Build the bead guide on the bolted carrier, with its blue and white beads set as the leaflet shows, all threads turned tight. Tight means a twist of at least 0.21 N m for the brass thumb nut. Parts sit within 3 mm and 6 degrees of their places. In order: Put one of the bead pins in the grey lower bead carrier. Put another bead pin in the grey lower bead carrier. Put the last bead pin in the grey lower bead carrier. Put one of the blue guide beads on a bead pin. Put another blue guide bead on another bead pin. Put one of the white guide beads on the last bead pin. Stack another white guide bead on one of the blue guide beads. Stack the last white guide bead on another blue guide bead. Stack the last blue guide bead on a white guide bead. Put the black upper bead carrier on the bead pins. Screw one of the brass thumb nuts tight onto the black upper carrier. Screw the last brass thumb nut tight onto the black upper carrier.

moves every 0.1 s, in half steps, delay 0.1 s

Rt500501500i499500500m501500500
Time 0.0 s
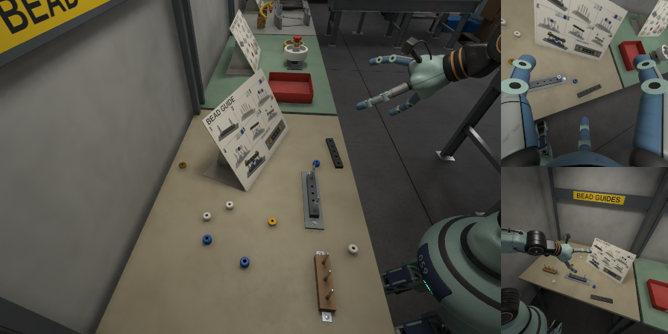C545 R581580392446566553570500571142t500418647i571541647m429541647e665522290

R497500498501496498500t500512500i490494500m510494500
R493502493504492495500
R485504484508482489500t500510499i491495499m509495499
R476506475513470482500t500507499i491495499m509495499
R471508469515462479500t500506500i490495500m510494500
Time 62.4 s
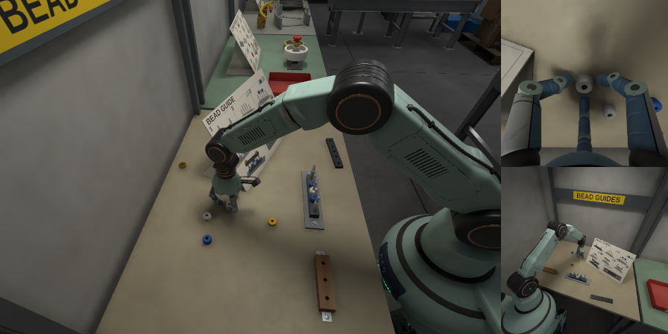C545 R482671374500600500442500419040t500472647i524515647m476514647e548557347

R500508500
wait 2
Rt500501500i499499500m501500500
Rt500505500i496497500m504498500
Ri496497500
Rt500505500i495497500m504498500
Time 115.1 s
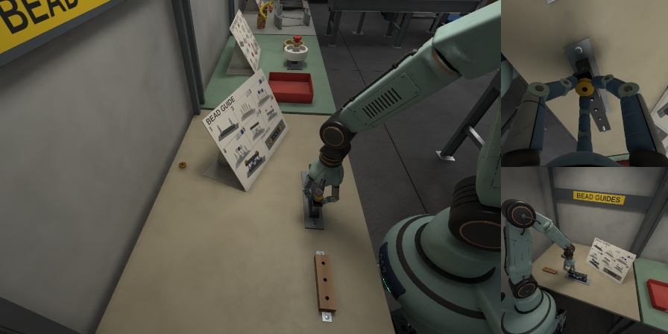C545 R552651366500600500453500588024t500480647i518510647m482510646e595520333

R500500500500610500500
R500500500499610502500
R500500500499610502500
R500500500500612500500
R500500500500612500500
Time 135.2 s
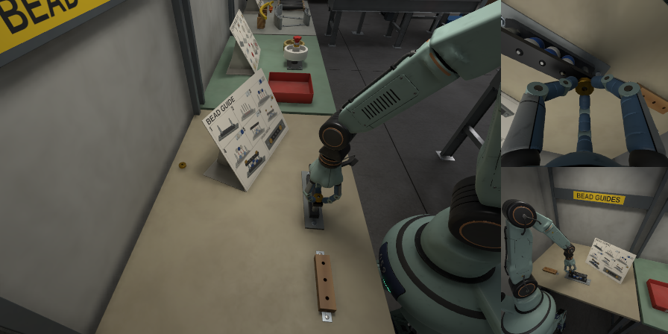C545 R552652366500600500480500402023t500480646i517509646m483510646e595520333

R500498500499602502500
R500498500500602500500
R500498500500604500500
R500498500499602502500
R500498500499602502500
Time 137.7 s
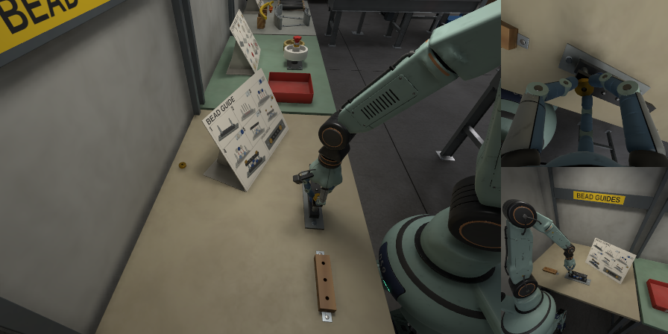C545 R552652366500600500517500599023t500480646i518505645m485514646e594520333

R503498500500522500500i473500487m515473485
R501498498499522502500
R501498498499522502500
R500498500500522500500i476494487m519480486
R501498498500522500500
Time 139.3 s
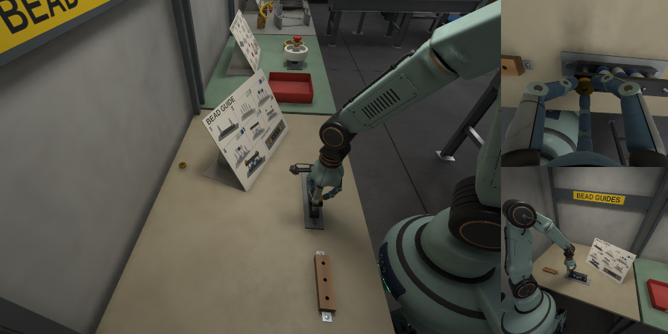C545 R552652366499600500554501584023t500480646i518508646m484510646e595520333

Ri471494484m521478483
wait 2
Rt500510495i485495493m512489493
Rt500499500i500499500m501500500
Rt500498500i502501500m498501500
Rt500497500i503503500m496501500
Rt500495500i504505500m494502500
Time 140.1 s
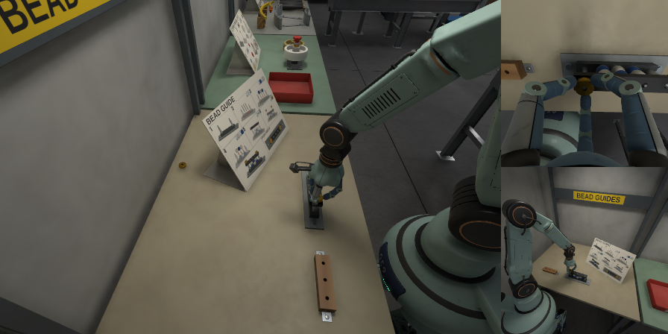C545 R552652366499600500556501583028t500478646i520508646m482513646e595520333

Rt500494500i504505500m493502500
Rt500496500m496501500
hold
R500490500
R500472500
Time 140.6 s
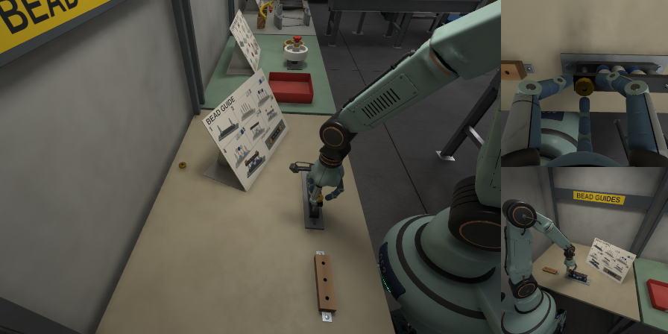C545 R552652366499600500557501582040t500472646i524513646m476514646e595520333

R496450499500492500500
R489432502497476500500
R475438504493458503500
R454458509490444503500
R440480511488436503500
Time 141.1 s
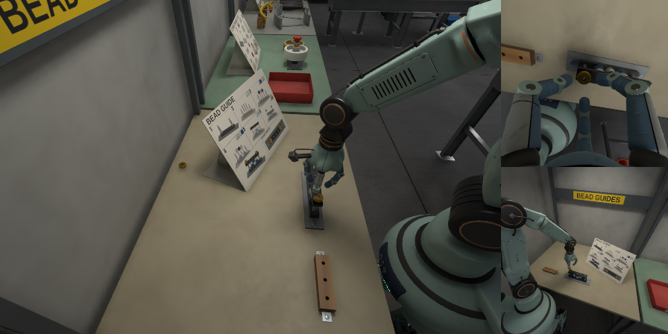C545 R548637367498600496537504593040t500472646i525513646m476514646e602518329

R436488510488428503500
R436492510487426501500
R437492509487426498500
R435492507487426498500
R434492509487426498500
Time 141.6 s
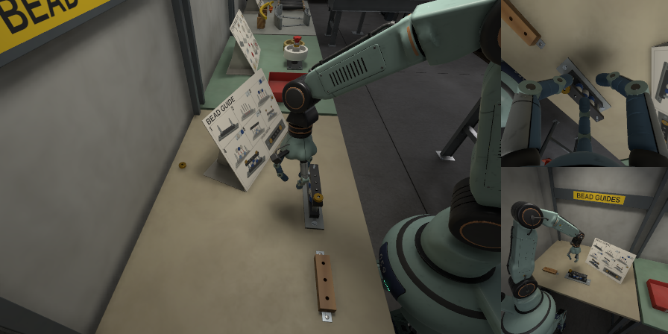C545 R531634369505599484470516594040t500472646i525513646m476514646e589523337

R436492510489426495500
R435492507490424493500
R435492507491426491500
R434492506493424490500
R436494506494426488500
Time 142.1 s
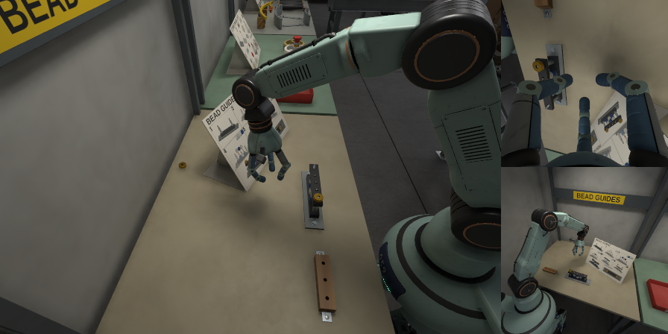C545 R515632371522596483422527556040t500472646i525513646m476514646e571534344

R436494506495428486500
R435492507497426488500
R435492505499426487500
R438492504502426487500
R436492503504424488500
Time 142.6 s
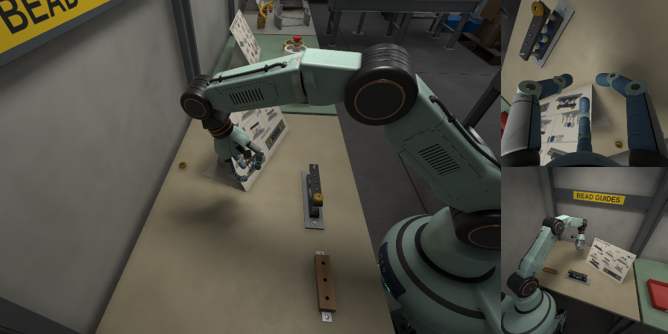C545 R496629374540591504410541486040t500472646i525513646m476514646e553550344

R438492504505424489500
R439492505507426490500
R438492504510426490500
R439492505511426491500
R439492505513424492500
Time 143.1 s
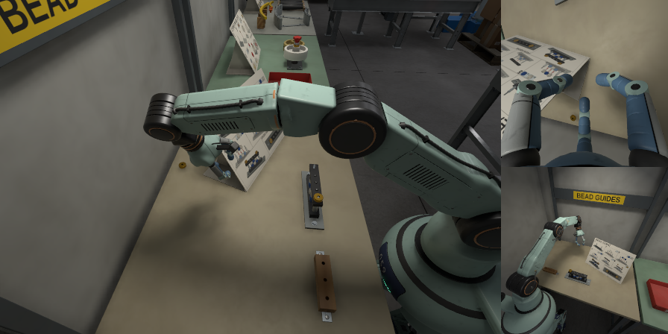C545 R479627376535586537444551435040t500472646i525513646m476514646e543562337

R440490504512426494500
R440490504512424497500
R441492506513424499500
R443492508514426501500
R443494508513434502500
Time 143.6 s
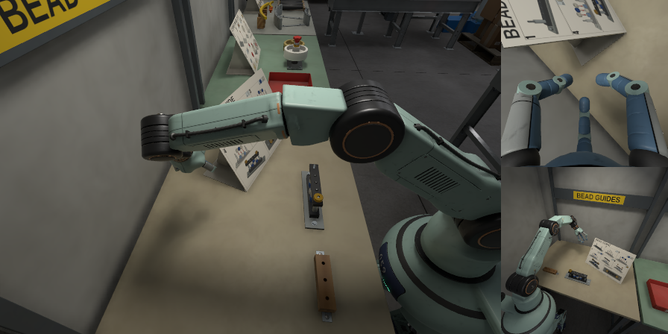C545 R464624378507580560495560421040t500472646i525513646m476514646e544558331

R451500506510446503500
R466508505506460502500
R483512503503476502500
R494506501500490503500
hold
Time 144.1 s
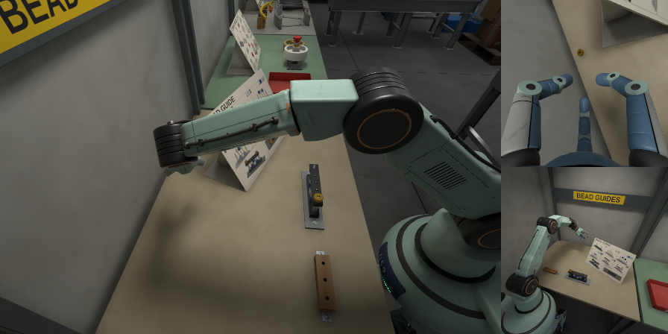C545 R452625379479574564528567431040t500472646i525513646m476514646e548553330

R500500500
hold
R500506500
R502520501e502520501
R503538500e503542500
R504548501e503556500
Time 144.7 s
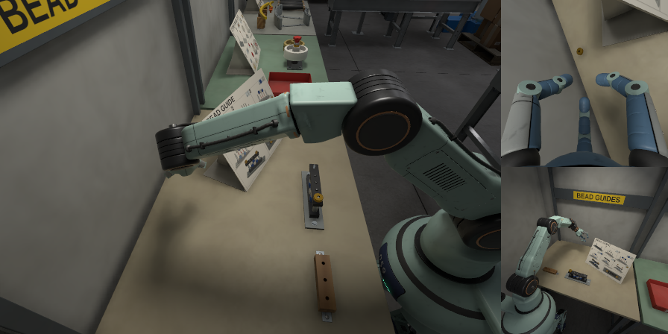C545 R452629379478574563528567431040t500472646i525513646m476514646e548554330

R503548500e503556500
R497546500e500552500
R496544499e500550500
R497536500e503544500
R500536500e500542500
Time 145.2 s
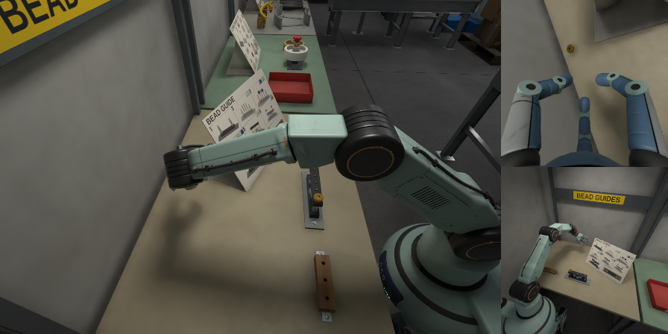C545 R452641379478574563528567431040t500472646i525513646m476514646e548569330

R500538500e500540500
R498530499e503538500
Re503524500
R500502500
hold
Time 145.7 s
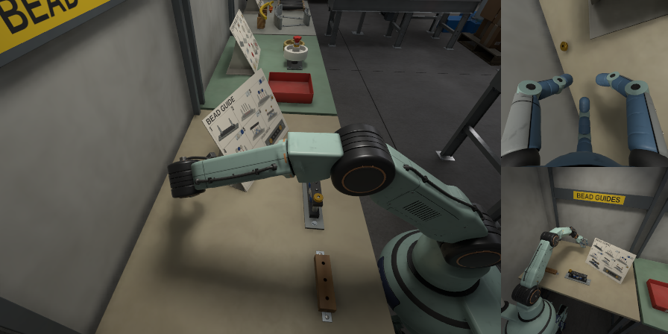C545 R452648379478574563528567431040t500472646i525513646m476514646e549579330

hold
hold
hold
B504496500
B513489500
B523480500
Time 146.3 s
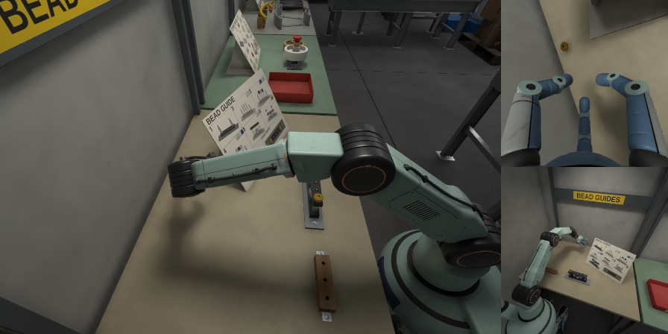C545 R451648380478574563528567431040t500472646i525513646m476514646e548579331

B529474499
B530473499
B527476499
B518484500
B508493500
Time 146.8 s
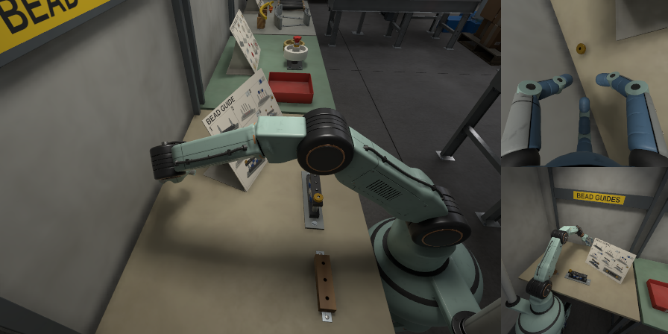C545 R439649392478574563528567431040t500472646i525513646m476514646e535579344

hold
hold
hold
hold
hold
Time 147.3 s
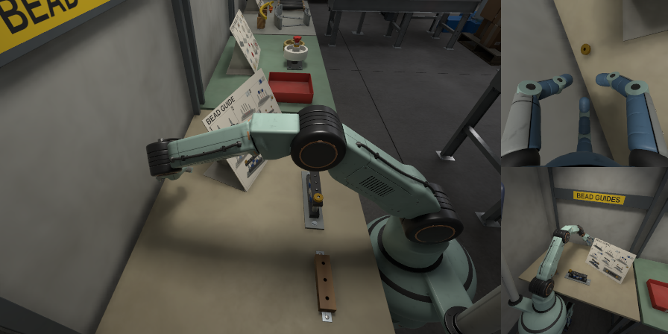C545 R436648395478574563528567431040t500472646i525513646m476514646e533579346

hold
R496492512
R490488530
R485506558
R484526583
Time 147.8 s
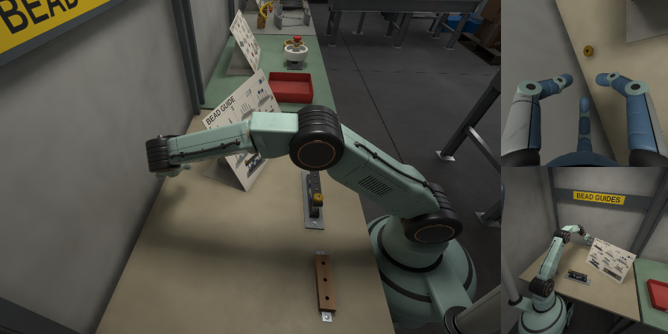C545 R435647398478574563528567431040t500472646i525513646m476514646e532580347

R493538594500498500500
R505540595
R516538583
R519534566
R515528541
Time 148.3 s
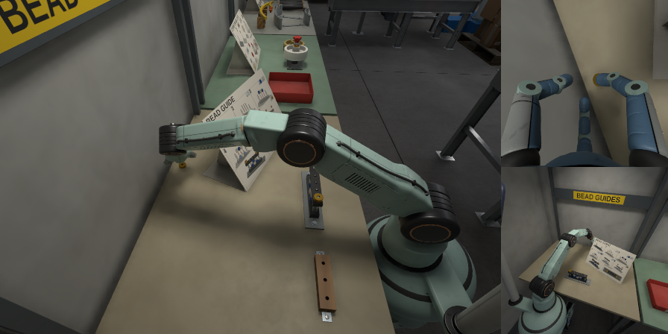C545 R434656422478575563528566431040t500472646i525513646m476514646e529588358

R509524521
R504514508
hold
hold
hold
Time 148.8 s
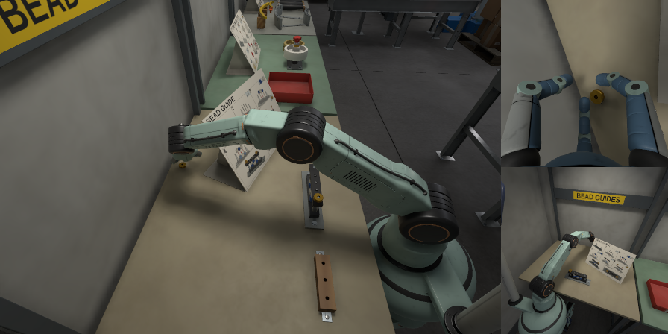C545 R437661428478575563528567431040t500472646i525513646m476514646e529589361

R501504498
R501508498
R500510497
R501510496
R502510497
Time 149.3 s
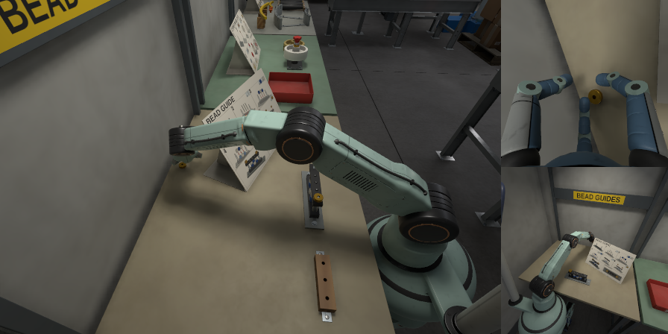C545 R437663427478575563528567431040t500472646i525513646m476514646e529589361

R501508498
R500510500
R500512500
R500510500
R500510500
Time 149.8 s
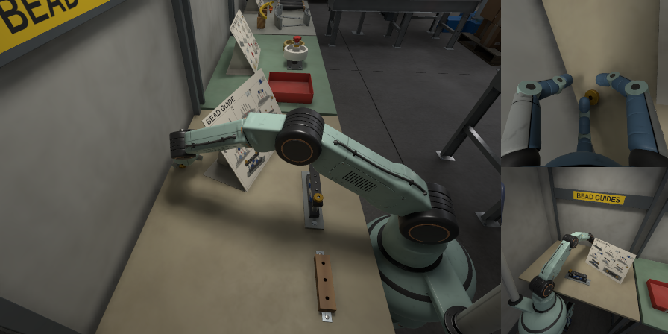C545 R437666427478575563528567431040t500472646i525513646m476514646e529590361

R500510500
R500510500
R500510500
R500510500
R500510500
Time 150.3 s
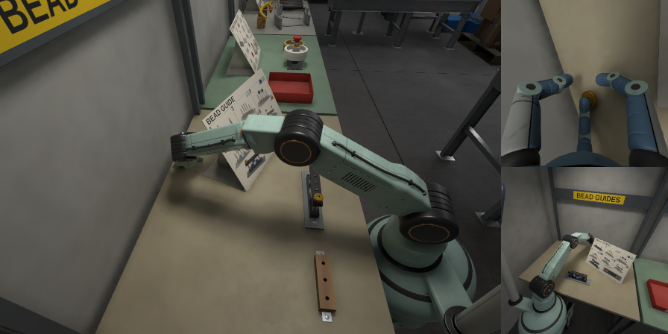C545 R437668427478574563528567431040t500472646i525513646m476514646e528591361

R500500500i500501501
Rm499502501
hold
hold
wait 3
R504502495m499502501
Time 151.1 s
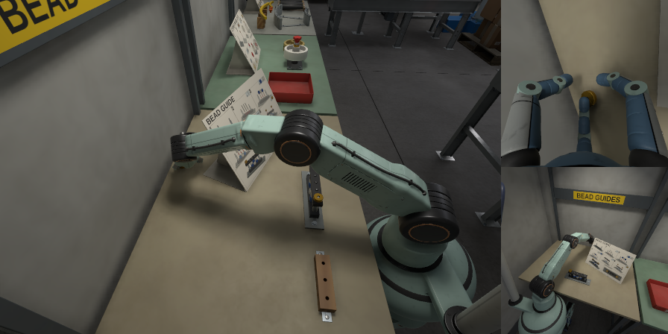C545 R437668427478575563528567431040t500472646i525514647m476513646e528591361

R507502487
R508502476
R511502464
R516502455m499504501
R519502450m499504501
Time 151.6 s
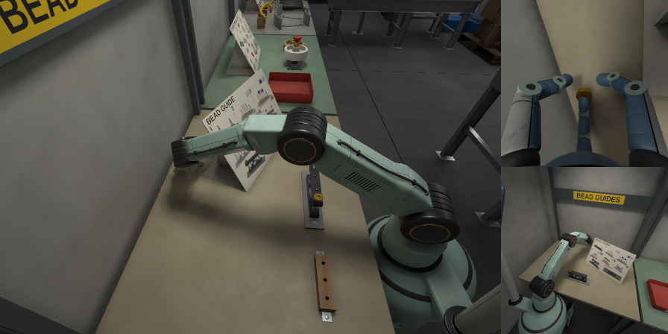C545 R439668422478574563528567431040t500472646i525514647m476512646e529588359

R520502448
R520502445m499505501
R521502444m499505501
R520502445m499506501
R520502445
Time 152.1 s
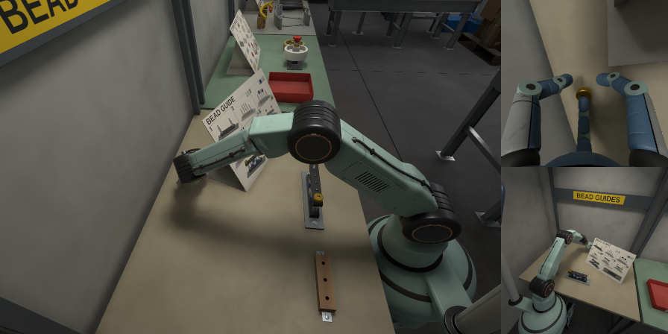C545 R445668406477574563528567431040t500472646i525514647m476512647e533580352

R520504445m499506501
R520502445
R520502445m498507501
R516502450
R516504455m498507501
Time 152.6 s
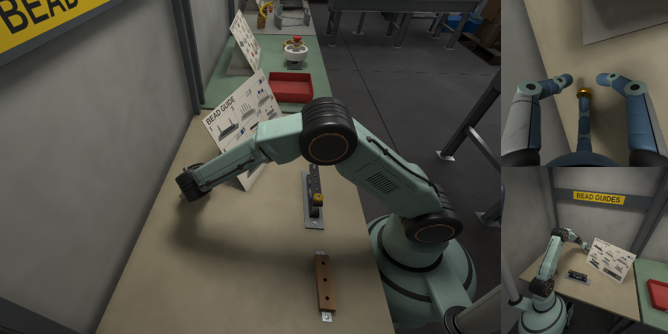C545 R450668391477574563528567431040t500472646i525514647m477513646e536574345

R512502467m499503501
R508498479m500497500
R505500489m501496499
Rm501496499
hold
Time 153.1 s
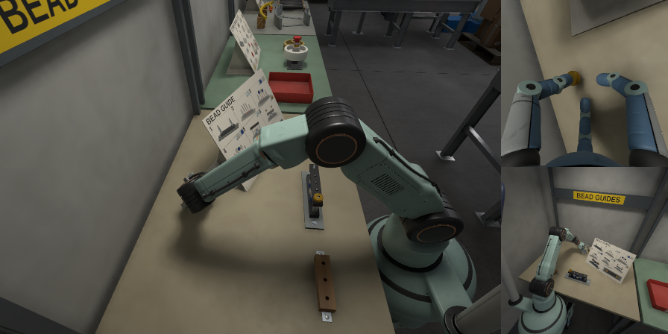C545 R453669384478574563528567431042t500472646i525514647m475516647e538572341

hold
R500482500m499500500
R497464500498502499500
R482456501482510494500
R465460504461518489500
R450474508449522488500
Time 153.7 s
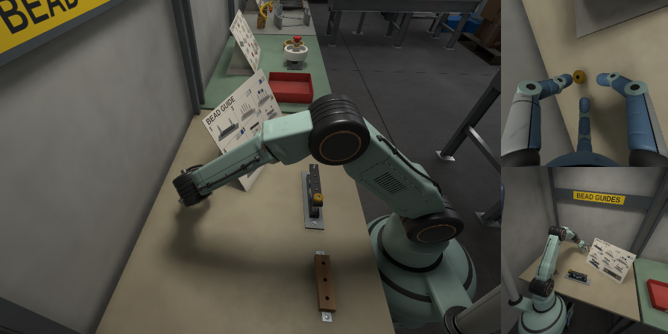C545 R452664384480576562528565429041t500472646i525514647m475514647e539571342

R445490514444524489500
R466502530444524492500
R491508543448522494500
R509520541458518497500
R516534532467514498500
